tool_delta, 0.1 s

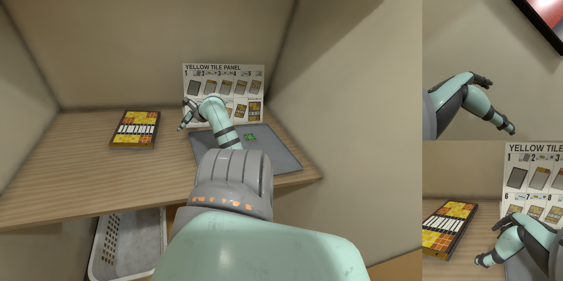R -78 447 579, -65 75 -9, 8 19 98, 41, tips 13 3 104, 13 76 105, 6 37 63. L -359 411 -300, -64 -17 75, 70 25 66, 81, tips 13 10 103, 18 -89 104, 3 -89 105. Base. Head -78 41. Camera 1401, 7 67 74, 100 -10 0

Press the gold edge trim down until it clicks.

R499501497500500500500t499500500i500500500m500500500 L500500500500500500500 B500500500 E500500
